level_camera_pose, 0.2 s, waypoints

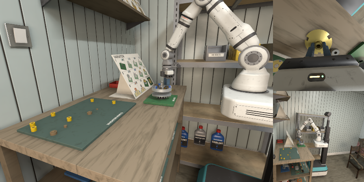R 213 248 1021, 0 100 -1, 27 -1 -96, 27. Base. Camera 1117, -1 26 97, 100 2 0
R553562505500600499527499404027 B500500500

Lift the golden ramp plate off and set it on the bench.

R553564505500600499527499404018
